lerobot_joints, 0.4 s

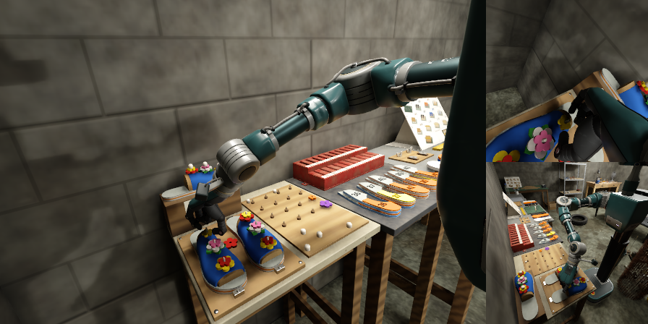R joints 89 4 -111 89 52 -50 70, 524 196 80, 0 0 -100, 82 58 0, 21, tips 17 22 106, 17 72 107, 7 44 74, -10 40 66, -21 39 60. Torso joints 726. Base. Camera 39 289 419, 87 -38 -32, -42 -90 -10
{"j1.pos": 88.8, "j2.pos": 4.2, "j3.pos": -111.0, "j4.pos": 89.2, "j5.pos": 51.6, "j6.pos": -49.7, "j7.pos": 70.2, "grip.pos": 22, "thumb_x.pos": 17.0, "thumb_y.pos": 22.1, "thumb_z.pos": 105.9, "index_x.pos": 16.8, "index_y.pos": 71.8, "index_z.pos": 107.3, "middle_x.pos": 6.7, "middle_y.pos": 43.6, "middle_z.pos": 74.4, "ring_x.pos": -9.8, "ring_y.pos": 39.9, "ring_z.pos": 66.2, "little_x.pos": -21.5, "little_y.pos": 39.2, "little_z.pos": 60.0, "t1.pos": 726.0, "forward.pos": 0.0, "left.pos": 0.0, "turn_left.pos": 0.0}

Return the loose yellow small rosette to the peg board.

{"j1.pos": 88.3, "j2.pos": 4.1, "j3.pos": -111.2, "j4.pos": 88.8, "j5.pos": 51.0, "j6.pos": -49.5, "j7.pos": 70.3, "grip.pos": 17, "thumb_x.pos": 17.0, "thumb_y.pos": 27.1, "thumb_z.pos": 105.9, "index_x.pos": 16.8, "index_y.pos": 66.8, "index_z.pos": 107.3, "middle_x.pos": 6.7, "middle_y.pos": 43.6, "middle_z.pos": 74.5, "ring_x.pos": -9.9, "ring_y.pos": 39.9, "ring_z.pos": 66.3, "little_x.pos": -21.3, "little_y.pos": 39.2, "little_z.pos": 60.0, "t1.pos": 726.1, "forward.pos": 0.0, "left.pos": -0.1, "turn_left.pos": 0.0}
